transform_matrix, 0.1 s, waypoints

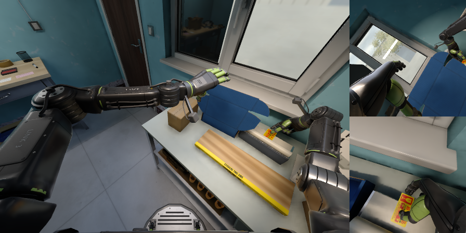R 515 -574 92, 4 52 -85, 60 -69 -40, 54, tips 15 13 124, 24 81 125, 6 82 125, -10 40 66, -22 39 60. L 528 -164 355, 59 -50 -64, -13 72 -68, 96, tips 15 23 117, 21 -117 118, 4 -117 119, -13 -118 115, -28 -115 95. Base. Head 0 46. Camera 105 -3 632, 70 0 -72, 0 -100 0
right matrix: 0.797 0.602 0.042 0.515 0.496 -0.693 0.523 -0.574 0.344 -0.396 -0.851 0.092; gripper: 0.054; thumb: 0.015 0.013 0.124; index: 0.024 0.081 0.125; middle: 0.006 0.082 0.125; ring: -0.010 0.040 0.066; little: -0.022 0.039 0.060
left matrix: -0.797 -0.133 0.589 0.528 -0.486 0.720 -0.495 -0.164 -0.358 -0.681 -0.639 0.355; gripper: 0.096; thumb: 0.015 0.023 0.117; index: 0.021 -0.117 0.118; middle: 0.004 -0.117 0.119; ring: -0.013 -0.118 0.115; little: -0.028 -0.115 0.095
base: 0.000 0.000 0.000
head: -0.001 0.799

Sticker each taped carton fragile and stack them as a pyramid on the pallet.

right matrix: 0.797 0.602 0.043 0.513 0.496 -0.694 0.522 -0.573 0.344 -0.395 -0.852 0.081; little: -0.021 0.039 0.060
left matrix: -0.797 -0.133 0.589 0.528 -0.486 0.720 -0.496 -0.164 -0.358 -0.681 -0.639 0.355; thumb: 0.014 0.023 0.117
